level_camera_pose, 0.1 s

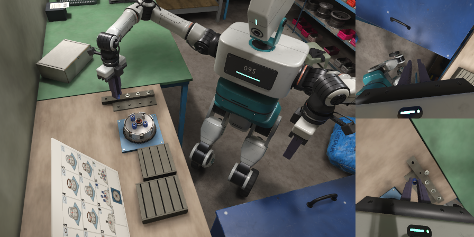R -235 785 841, 0 100 0, 49 0 87, 17. L 382 648 456, 0 100 0, -67 0 -74, 20. Base. Camera 855, 3 74 67, 100 -5 0
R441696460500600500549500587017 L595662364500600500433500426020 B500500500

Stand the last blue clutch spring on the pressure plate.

R443686458500600500545500589000
